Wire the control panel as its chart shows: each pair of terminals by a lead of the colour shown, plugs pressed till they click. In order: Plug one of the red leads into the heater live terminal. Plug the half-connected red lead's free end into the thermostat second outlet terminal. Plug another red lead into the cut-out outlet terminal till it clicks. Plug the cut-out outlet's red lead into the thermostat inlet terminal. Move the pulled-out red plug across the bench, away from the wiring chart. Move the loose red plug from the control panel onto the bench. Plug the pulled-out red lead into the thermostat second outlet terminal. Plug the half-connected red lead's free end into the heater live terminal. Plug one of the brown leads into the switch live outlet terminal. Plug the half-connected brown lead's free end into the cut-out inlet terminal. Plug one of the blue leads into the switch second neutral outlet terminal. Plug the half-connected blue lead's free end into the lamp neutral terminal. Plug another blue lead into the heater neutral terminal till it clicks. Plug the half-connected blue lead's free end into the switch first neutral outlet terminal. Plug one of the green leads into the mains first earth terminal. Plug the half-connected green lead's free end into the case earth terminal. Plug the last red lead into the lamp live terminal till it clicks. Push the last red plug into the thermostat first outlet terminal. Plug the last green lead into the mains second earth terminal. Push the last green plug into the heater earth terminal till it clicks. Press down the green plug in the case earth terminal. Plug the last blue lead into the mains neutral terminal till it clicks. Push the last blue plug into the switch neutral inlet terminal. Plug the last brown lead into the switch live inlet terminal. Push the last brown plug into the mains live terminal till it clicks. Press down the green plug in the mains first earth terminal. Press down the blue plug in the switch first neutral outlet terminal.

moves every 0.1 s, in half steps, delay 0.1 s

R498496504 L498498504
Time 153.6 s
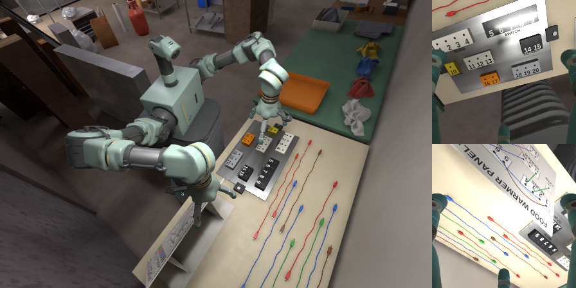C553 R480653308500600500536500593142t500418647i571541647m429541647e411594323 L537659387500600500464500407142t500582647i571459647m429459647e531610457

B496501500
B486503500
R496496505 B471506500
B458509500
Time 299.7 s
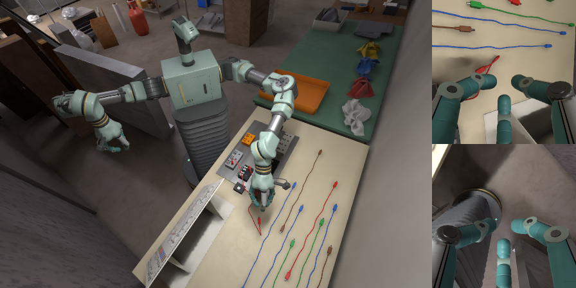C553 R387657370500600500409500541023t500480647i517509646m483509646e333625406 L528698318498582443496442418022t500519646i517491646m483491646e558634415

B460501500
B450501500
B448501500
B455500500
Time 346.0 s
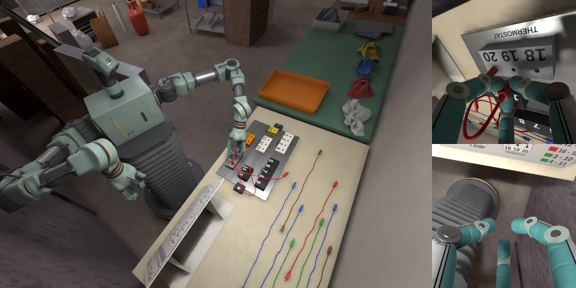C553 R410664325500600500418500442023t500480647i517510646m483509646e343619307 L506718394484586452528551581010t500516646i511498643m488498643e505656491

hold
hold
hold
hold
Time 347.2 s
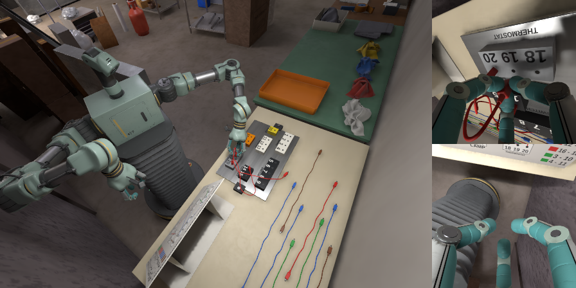C553 R410664325500600500418500442023t500480647i517510646m483509646e343619307 L506718393484586452528551581010t500516646i511498643m488498643e505657491

hold
hold
hold
hold
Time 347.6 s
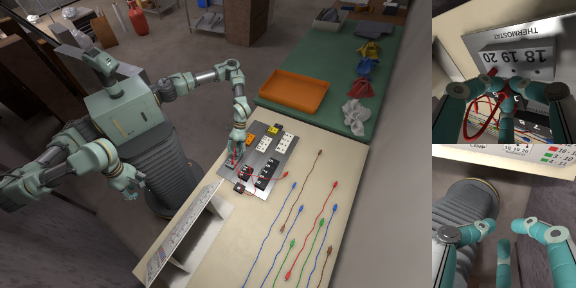C553 R410664325500600500418500442023t500480647i517510646m483509646e343619307 L506718393484586452528551581010t500516646i511498643m488498643e505657491

hold
hold
hold
hold
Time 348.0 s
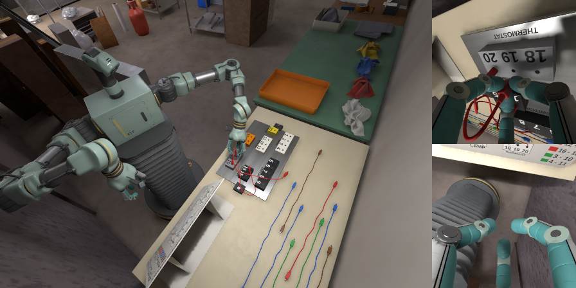C553 R410664325500600500418500442023t500480647i517510646m483509646e343619307 L506718393484586452528551581010t500516646i511498643m488498643e505657491

hold
L496502495509500501500
L494508492518500501500
L493512488526500500500
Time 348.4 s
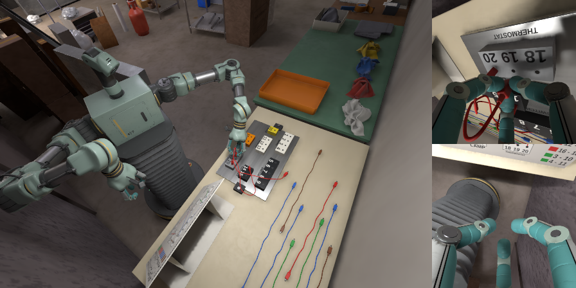C553 R410664325500600500418500442023t500480647i517510646m483509646e343619307 L506718394484586452528550582010t500516646i511498643m488498643e505657491

L493514490528500499500
L495510493522500500500
L497506497
L497504499
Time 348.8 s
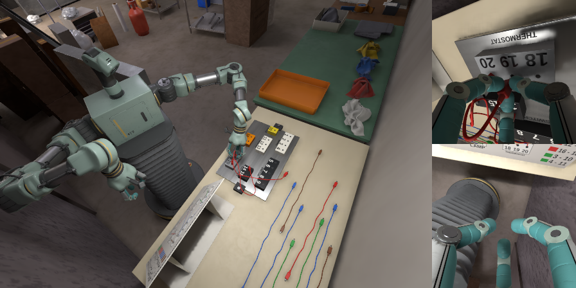C553 R410664325500600500418500442023t500480647i517510646m483509646e343619307 L505721392484592465528538588010t500516646i511498643m488498643e508657482

L498506501
L498506501
L498508501
L496508500
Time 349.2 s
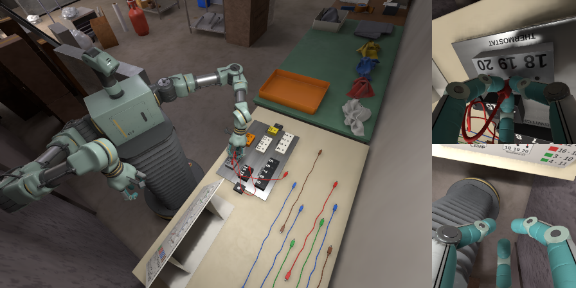C553 R410664325500600500418500442023t500480647i517510646m483509646e343619307 L505722392484593466528537589010t500516646i511498643m488498643e509658482

L496510502
hold
Lt500500501
L498506501t500500502
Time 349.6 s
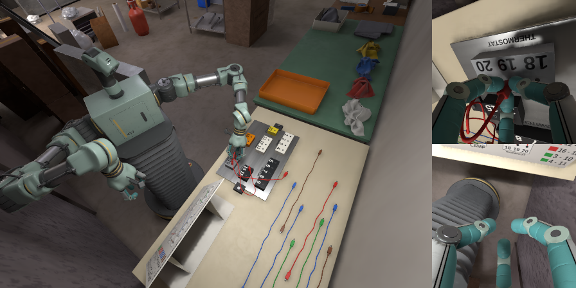C553 R410664325500600500418500442023t500480647i517510646m483509646e343619307 L505723392484593466528537588009t500515646i511497643m488498643e509658482

hold
Lt500499501
Lt500498500
Lt500497498
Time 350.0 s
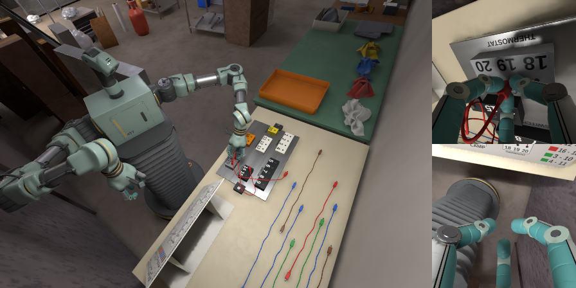C553 R410664325500600500418500442023t500480647i517510646m483509646e343619307 L505723392484593466528537588010t500516648i511498643m488498643e509658482

hold
hold
hold
hold
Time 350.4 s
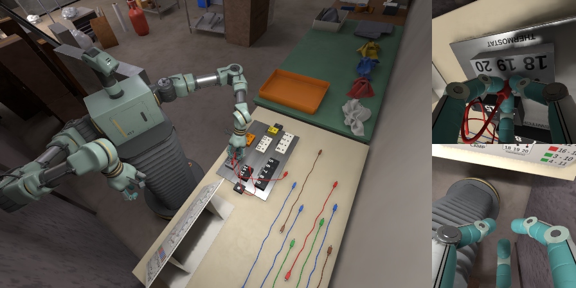C553 R410664325500600500418500442023t500480647i517510646m483509646e343619307 L505723392484593466528537588010t500516647i510497643m488498643e509658481

hold
hold
hold
L496504502
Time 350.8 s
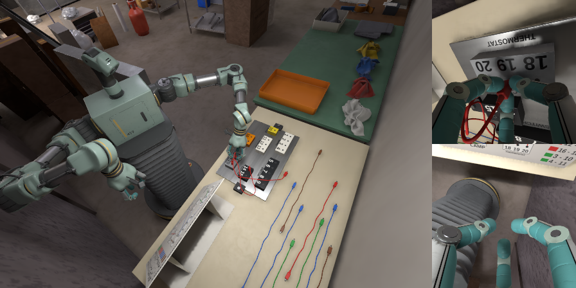C553 R410664325500600500418500442023t500480647i517510646m483509646e343619307 L505723392484593466528537588010t500516647i510497643m488498643e509658481

L496506502
L494510502
L495512504
L495514504
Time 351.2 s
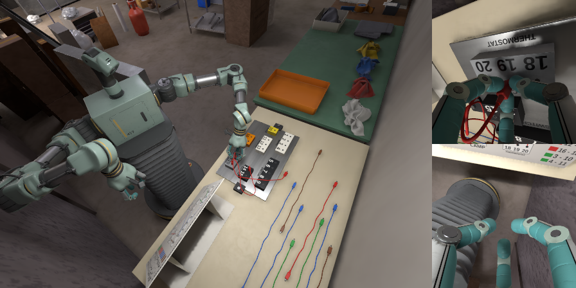C553 R410664325500600500418500442023t500480647i517510646m483509646e343619307 L505723392484593466528537588010t500516647i511497643m488498643e509658481

L497514503
L497514503
hold
hold
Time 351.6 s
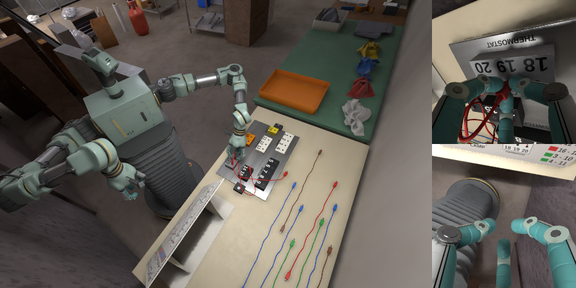C553 R410664325500600500418500442023t500480647i517510646m483509646e343619307 L505724392484593466528538588010t500515647i511497643m489497643e509658482

L497506503t500500501i488504494m512503494
L496498502t500500501i496502498m504501498
L496488500513500495500t500501500i501500500m499500500e509488475
L497480497523500488500t500502499i502499500m499499500
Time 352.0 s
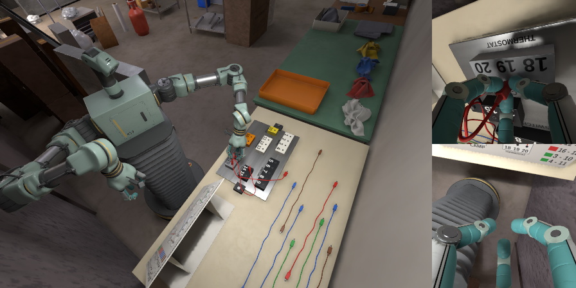C553 R410664325500600500418500442023t500480647i517510646m483509646e343619307 L505724392484593466528537588011t500516647i511496644m488497643e509658481

L495470493533500482500t500504499i502499500m498499500
L497464493539500479500
L496462491539502479500i501499500m499499500
L497466493537502480500t500502500i501499500
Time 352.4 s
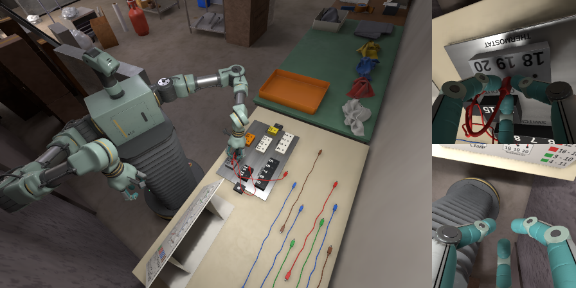C553 R410664325500600500418500442023t500480647i517510646m483509646e343619307 L505720392492598483531519593016t500519646i514495644m486496643e511654471

L498474494527502486500i502497501m499497501
L499484498516500491500i503496502m498496502
L498492501i503496502m497495502
Lm497497502
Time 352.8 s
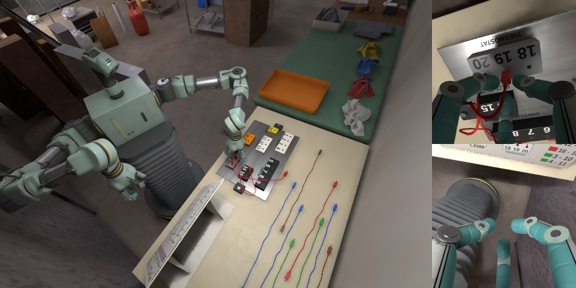C553 R410664325500600500418500442023t500480647i517510646m483509646e343619307 L505717391499600497532503595021t500521646i516492645m484493644e512651463

Li502498501
Lm499499501
L496498502t500492500i494503501m506502501
L497502503t500497499i497501499m503501499
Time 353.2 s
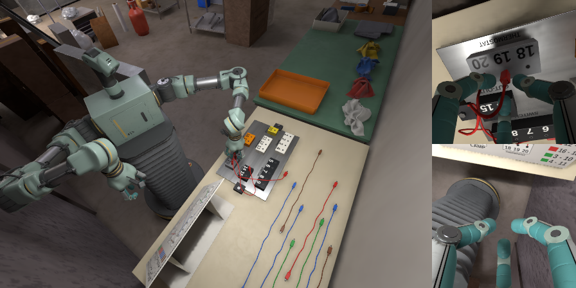C553 R410664325500600500418500442023t500480647i517510646m483509646e343619307 L505717391500600497532503595023t500519646i517491646m483491646e512651463

L496502506t500488495i485508492m515508492
Lt500496500i496502500m504502500
Lt500499502i500500502m500500502
Lt500501503i502499504m497498504
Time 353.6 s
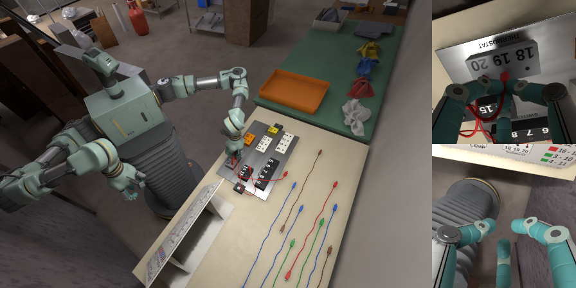C553 R410664325500600500418500442023t500480647i517510646m483509646e343619307 L505717392500600497532503595005t500511645i509495644m491495644e512651464

L498498501t500496498i495503497m505503497
Lt500484491i481511487m519511487
L499498503t500497499i497502499m503502499
L499498503t500492497i490506495m510505495
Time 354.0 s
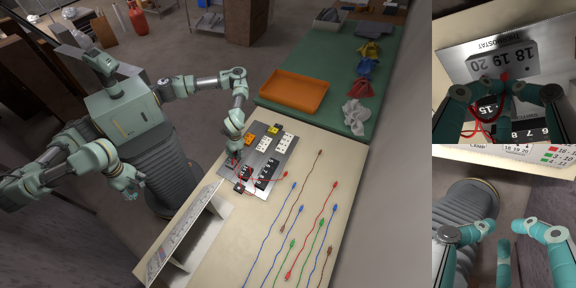C553 R410664325500600500418500442023t500480647i517510646m483509646e343619307 L505717392500600497532503595001t500509644i507496644m493496644e512651464

Lt500486492i482510488m518510488
L498500501t500484491i481511486m519511486
Lt500487493i483509489m516509489
Lt500489494i486508491m514508491
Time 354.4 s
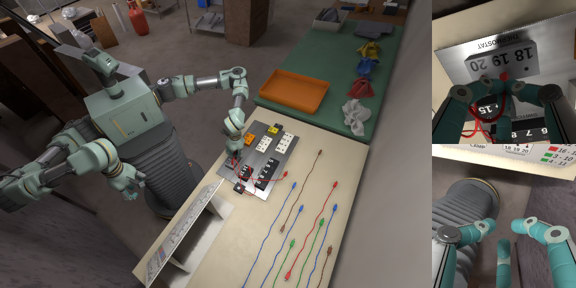C553 R410664325500600500418500442023t500480647i517510646m483509646e343619307 L505717392500600497532503595001t500509645i507496644m493496644e512651464

Lt500490495i487507492m513507492
Lt500491495i488507493m511506493
Lt500492496i489506494m510506494
L496500500i490506494
Lt500493497m509505495
L496504500i491505495
L496508500m508505495
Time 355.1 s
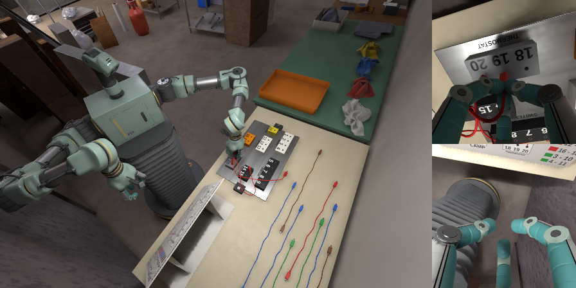C553 R410664325500600500418500442023t500480647i517510646m483509646e343619307 L505717392500600497532503595001t500509645i507496645m492496645e512651464

L496516502t500494497i492504496m508504496
L496524502m507504496
L497530503i493504496
L499536503t500495498
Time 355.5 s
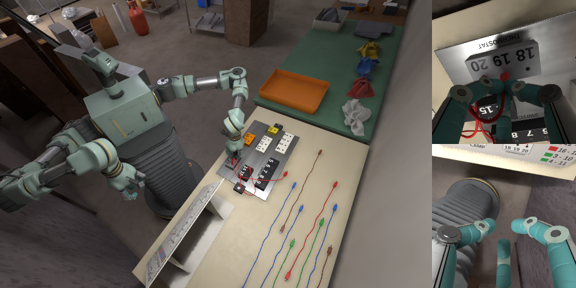C553 R409664325500600500418500442023t500480647i517510646m483509646e343619307 L505718392500600497532503595001t500509645i507496645m492495645e512652464

hold
Lt500493497i491505495m509505495
L499516503t500490495i488507494m512507494
L499506503t500489494i487507493m513507493
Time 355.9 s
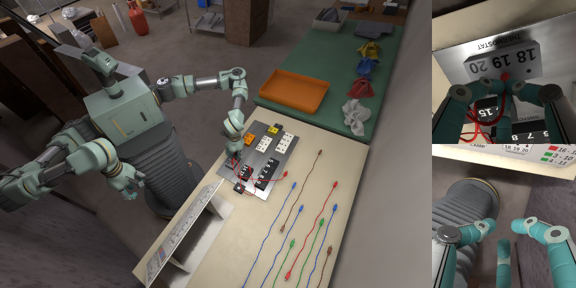C553 R409664325500600500418500442023t500480647i517510646m483509646e343619307 L505720392500600496532504595001t500510645i507497643m492496643e512653463

L499500503t500488493i486508492m514507492
L497496503i486507492
L497496503
hold
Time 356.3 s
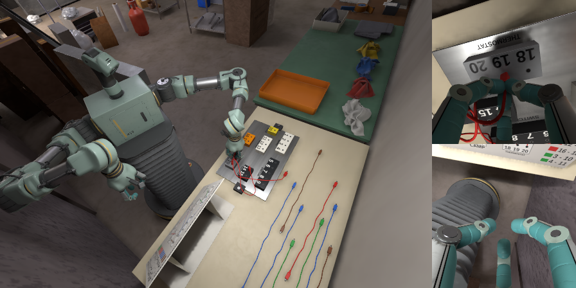C553 R410665325500600500418500442023t500480647i517510646m483509646e343619307 L505719392500600497532503595001t500510645i507497644m493497644e512652463

hold
Lt500489494i487507492m513507492
hold
Li488507493m513507493
R496490502 L498496501t500491495i490506494m511506494
R496478502 Lt500499498i498501498m503501498
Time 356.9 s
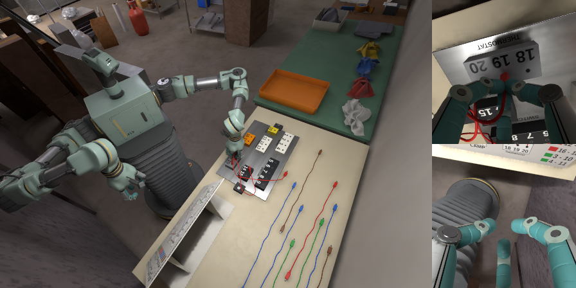C553 R410664325500600500418500442023t500480647i517510646m483509646e343619307 L505719392500600497532503595001t500509645i507497644m492496644e512652464

R498458501 L498486501t500507501i507496502m494496502
R498440501 L496472502t500510501i510494502m491494502
R498428501 L496450502t500510502i510494503m490494503
R496426502 L498426501t500505501i506496501m494497501
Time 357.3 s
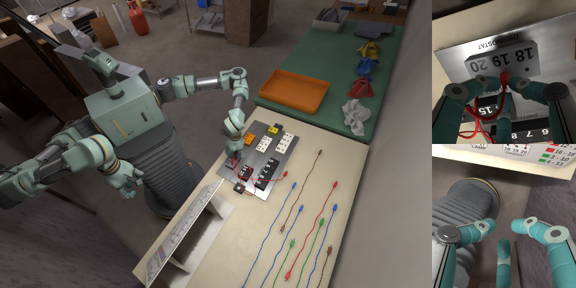C553 R410657325500600500418500442023t500480647i517510646m483509646e343614309 L505716392500600497532503595019t500519646i515492646m485491646e512651464

R496436502 L498412501t500501500i502498500
R496448502 L498408501
R496464502 L496418500m501500500
L496434500e498464494
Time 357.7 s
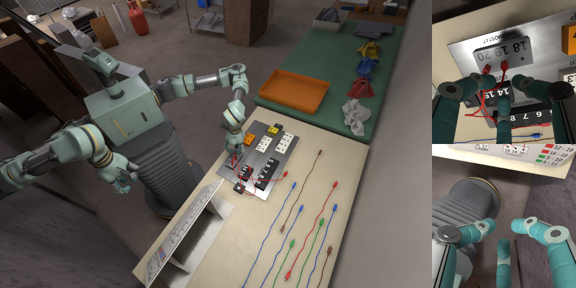C553 R410648325500600500418500442023t500480647i517510646m483509646e343609312 L505704392500600497532503595024t500520646i517490646m483490646e512647464

L496454500e498472490
Le499482492
hold
L498494501
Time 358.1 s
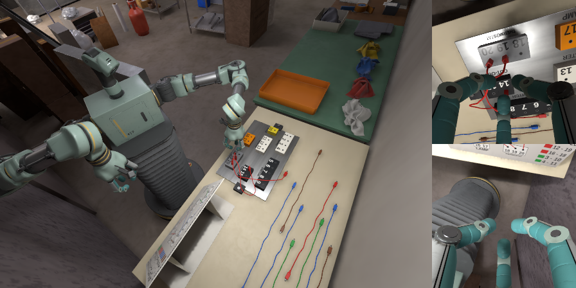C553 R410647325500600500418500442023t500480647i517510646m483509646e343607313 L505697392500600497532503595023t500520646i517490646m484490646e512642464

hold
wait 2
B505499505
B514498513
B524498523
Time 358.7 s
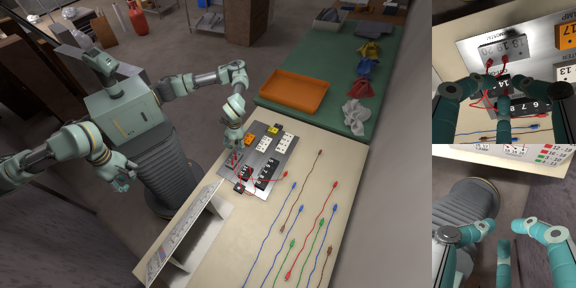C553 R410647325500600500419500442023t500480647i517510646m483509646e344607312 L505697392500600497532503595023t500520646i517490646m484490646e512642464

L501502493 B533497531
B541496538
B548496544
B552496548
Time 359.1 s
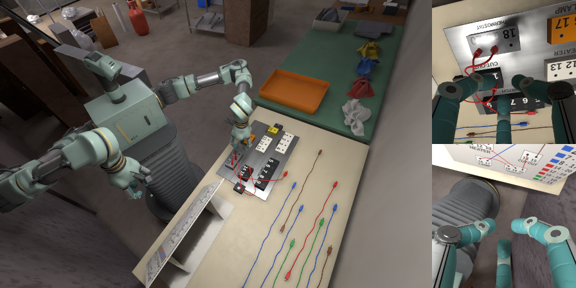C553 R429647316500600500425500434023t500480647i517510646m483509646e367607295 L517698392500600497522503597023t500520646i517490646m484490646e516642464

B553495550
B553495550
B551496548
B547497544
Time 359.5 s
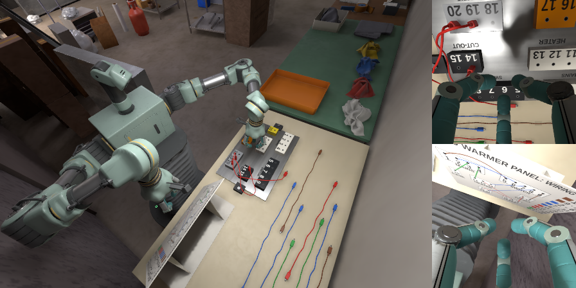C553 R452647307499600500433500426023t500480647i517510646m483509646e390607281 L530697394500600497510503599023t500520646i517490646m484490646e520642466

B541497539
B533497531
B524497522
B513498513
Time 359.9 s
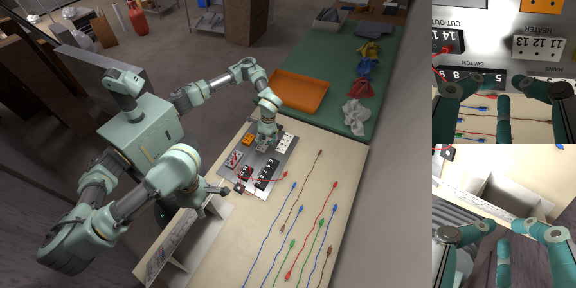C553 R476647303499600500442500418023t500480647i517510646m483509646e416607270 L543698398500600497499503600023t500520646i517490646m484490646e524642469

hold
hold
hold
hold
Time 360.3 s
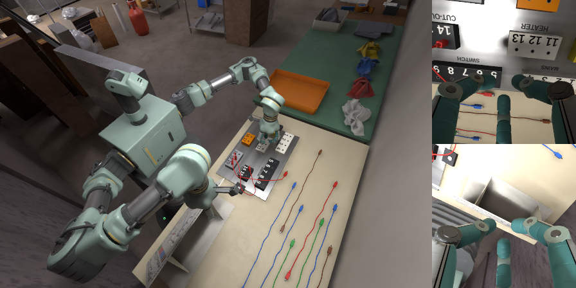C553 R479647303500600500444500417023t500480647i517510646m483509646e421607268 L544697399501600497497503600023t500520646i517490646m484490646e525642469

hold
hold
hold
hold
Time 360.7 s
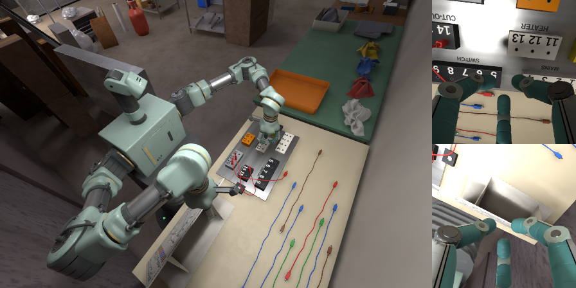C553 R479647302499600500444500417023t500480647i517510646m483509646e421607268 L545698399501600497497503600023t500520646i517490646m484490646e525642468

hold
hold
hold
R498498498
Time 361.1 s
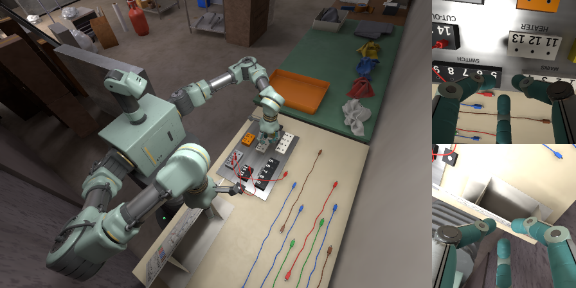C553 R479647303500600500444500417023t500480647i517510646m483509646e421607268 L544697399501600497497503600023t500520646i517490646m484490646e525642469

hold
L498496498t500499500i499501500
L503498486506502500500t500497499i496502499m504503498
L513500469512506500500t500499500i499501500m501501500
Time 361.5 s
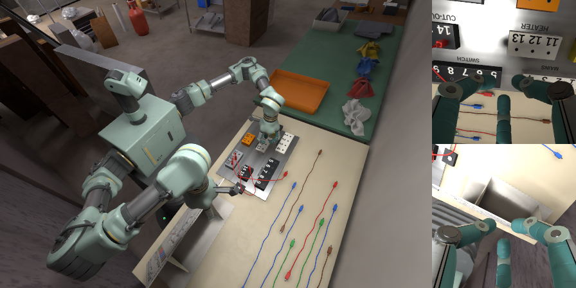C553 R479647302499600500444500417023t500480647i517510646m483509646e421607268 L545697399501600497497503600023t500519646i517490646m484490646e525642469

L526502447524510499500t500497499i496502498m505503498
L537504427532514499500t500501501i501500501m499499501
L545506412540516498500m498499501
L548506404544518496500
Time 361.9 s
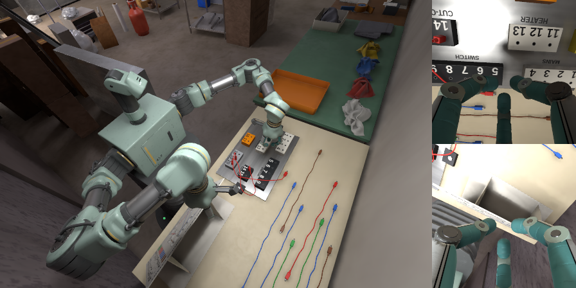C553 R479647303500600500444500417023t500480647i517510646m483509646e421607268 L548698393501600507501493600016t500517646i514492645m487492645e530639457

L548508402546518496500
L548510402546520494500
L548518402546520492500
L546528406546520490500
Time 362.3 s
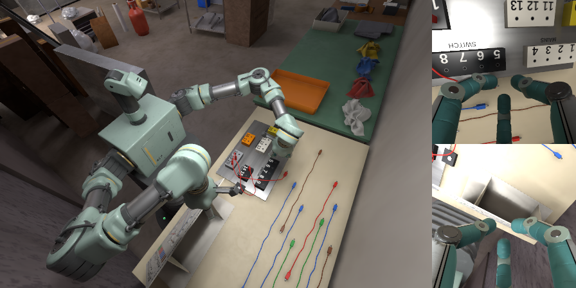C553 R479647302499600500444500417023t500480647i517510646m483509646e421607268 L557700378503595531510469595021t500518647i516491647m484491647e533634428

L543544414544520490500
L537560425544520488500
L524578445544520488500
L513592465544522486500
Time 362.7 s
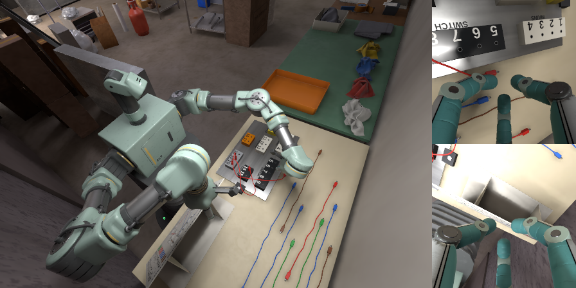C553 R479647302500600500444500417023t500480647i517510646m483509646e421607268 L564706365511585552518447583021t500518647i516491647m484491647e529637397

L503596484540520486500
L498590494536518487500
L498572498526514489500
L496554500516508493500
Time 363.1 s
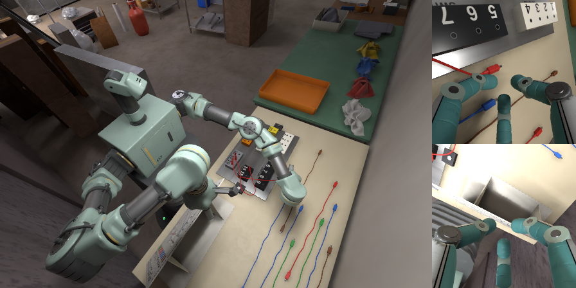C553 R479647302500600500444500417023t500480647i517510646m483509646e421607268 L567720361523570568522428566021t500518647i516491647m484491647e521652378

L496532502
L496516504
hold
hold
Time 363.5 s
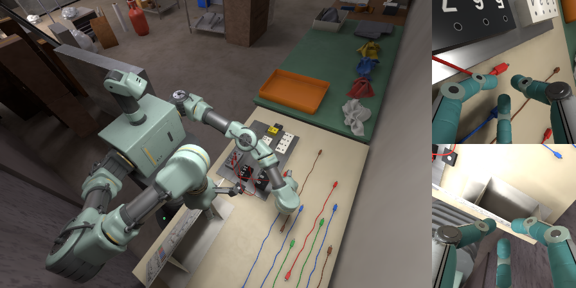C553 R479647302500600500444500417023t500480647i517510646m483509646e421607268 L567727360527564572522423560021t500518647i516491647m484491647e517660374

hold
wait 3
L498498508
hold
hold
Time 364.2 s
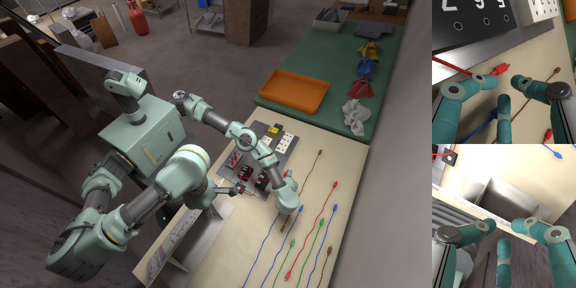C553 R479647302500600500444500417023t500480647i517510646m483509646e421607268 L567727361527564572522423560021t500518647i516491647m484491647e518660374

hold
L496496504
hold
Lt500499500m501500500
L499502514
L501508530
